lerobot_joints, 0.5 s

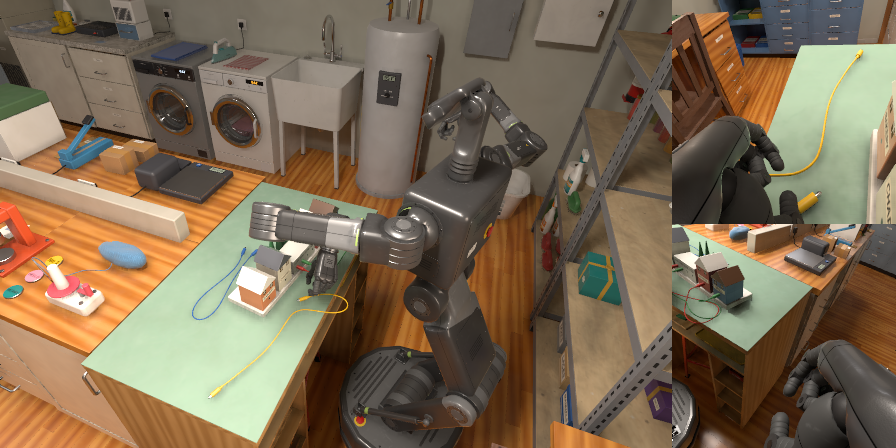R joints 133 106 -109 79 -62 101 142, 252 -565 1132, -20 35 -92, 87 50 0, 8, tips 18 30 106, 18 64 108, 6 43 74, -10 40 66, -22 39 60. L joints 88 25 -125 116 -92 101 62, 293 235 918, 31 36 -88, 75 -66 0, 11, tips 18 -28 107, 18 -65 108, 7 -44 74, -10 -40 66, -22 -39 60. Torso joints 383. Base. Camera -291 849 1865, 48 -61 -63, -78 -63 2
{"right_j1.pos": 132.9, "right_j2.pos": 106.1, "right_j3.pos": -109.2, "right_j4.pos": 78.9, "right_j5.pos": -61.8, "right_j6.pos": 101.1, "right_j7.pos": 142.5, "right_grip.pos": 9, "right_thumb_x.pos": 17.9, "right_thumb_y.pos": 30.3, "right_thumb_z.pos": 106.2, "right_index_x.pos": 17.5, "right_index_y.pos": 63.9, "right_index_z.pos": 108.2, "right_middle_x.pos": 6.4, "right_middle_y.pos": 43.1, "right_middle_z.pos": 73.7, "right_ring_x.pos": -10.0, "right_ring_y.pos": 39.9, "right_ring_z.pos": 66.0, "right_little_x.pos": -21.5, "right_little_y.pos": 38.6, "right_little_z.pos": 59.8, "left_j1.pos": 88.2, "left_j2.pos": 24.7, "left_j3.pos": -125.0, "left_j4.pos": 115.8, "left_j5.pos": -92.3, "left_j6.pos": 101.3, "left_j7.pos": 62.0, "left_grip.pos": 12, "left_thumb_x.pos": 17.6, "left_thumb_y.pos": -28.4, "left_thumb_z.pos": 106.7, "left_index_x.pos": 17.7, "left_index_y.pos": -65.5, "left_index_z.pos": 108.0, "left_middle_x.pos": 6.6, "left_middle_y.pos": -43.6, "left_middle_z.pos": 73.8, "left_ring_x.pos": -9.8, "left_ring_y.pos": -40.1, "left_ring_z.pos": 65.8, "left_little_x.pos": -21.5, "left_little_y.pos": -38.6, "left_little_z.pos": 59.5, "t1.pos": 383.4, "forward.pos": 0.0, "left.pos": 0.0, "turn_left.pos": 0.0}

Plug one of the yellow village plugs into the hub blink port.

{"right_j1.pos": 132.9, "right_j2.pos": 106.1, "right_j3.pos": -109.2, "right_j4.pos": 79.0, "right_j5.pos": -61.8, "right_j6.pos": 101.1, "right_j7.pos": 142.5, "right_grip.pos": 9, "right_thumb_x.pos": 17.4, "right_thumb_y.pos": 29.5, "right_thumb_z.pos": 106.3, "right_index_x.pos": 17.4, "right_index_y.pos": 63.9, "right_index_z.pos": 108.3, "right_middle_x.pos": 6.3, "right_middle_y.pos": 43.0, "right_middle_z.pos": 73.8, "right_ring_x.pos": -10.0, "right_ring_y.pos": 39.9, "right_ring_z.pos": 65.5, "right_little_x.pos": -21.3, "right_little_y.pos": 38.6, "right_little_z.pos": 59.8, "left_j1.pos": 83.6, "left_j2.pos": 24.9, "left_j3.pos": -124.4, "left_j4.pos": 105.8, "left_j5.pos": -90.7, "left_j6.pos": 98.3, "left_j7.pos": 62.6, "left_grip.pos": 12, "left_thumb_x.pos": 17.5, "left_thumb_y.pos": -28.4, "left_thumb_z.pos": 106.7, "left_index_x.pos": 17.7, "left_index_y.pos": -65.5, "left_index_z.pos": 108.0, "left_middle_x.pos": 6.6, "left_middle_y.pos": -43.7, "left_middle_z.pos": 74.0, "left_ring_x.pos": -9.9, "left_ring_y.pos": -40.4, "left_ring_z.pos": 65.5, "left_little_x.pos": -21.1, "left_little_y.pos": -38.7, "left_little_z.pos": 59.3, "t1.pos": 383.4, "forward.pos": 0.1, "left.pos": -0.1, "turn_left.pos": 0.0}
